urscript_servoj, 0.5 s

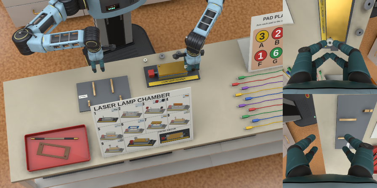R joints 100 62 -78 129 -73 103 -98, 350 -200 937, 0 0 -100, 98 -21 0, 70, tips 19 -43 131, 19 43 131, -19 43 131, -19 -43 131. L joints 96 44 -85 92 -86 99 -143, 508 198 901, 0 0 -100, -98 20 0, 12, tips 19 14 131, 19 -14 131, -19 -6 128, -19 6 128. Torso joints 561. Base. Camera 1239 -310 2625, -36 13 -92, 36 93 -1
servoj([1.7502, 1.0901, -1.3634, 2.2591, -1.2725, 1.7938, -1.7186]) # right
rq_move(95) # right
set_thumb([0.019, -0.043, 0.131]) # right
set_index([0.019, 0.043, 0.131]) # right
set_middle([-0.019, 0.043, 0.131]) # right
set_ring([-0.019, -0.043, 0.131]) # right
servoj([1.6717, 0.7645, -1.4849, 1.6056, -1.4947, 1.7219, -2.4933]) # left
rq_move(228) # left
set_thumb([0.019, 0.014, 0.131]) # left
set_index([0.019, -0.014, 0.131]) # left
set_middle([-0.019, -0.006, 0.128]) # left
set_ring([-0.019, 0.006, 0.128]) # left
set_torso([0.561])
set_base([0.000, 0.000, 0.0000])

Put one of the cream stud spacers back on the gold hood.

set_ring([-0.019, -0.044, 0.131]) # right
servoj([1.6429, 0.7718, -1.4973, 1.6189, -1.5151, 1.6898, -2.4911]) # left
rq_move(255) # left
set_thumb([0.019, 0.004, 0.127]) # left
set_index([0.019, 0.003, 0.124]) # left
set_middle([-0.019, 0.003, 0.125]) # left
set_ring([-0.019, -0.003, 0.124]) # left
set_base([0.000, 0.000, 0.0003])
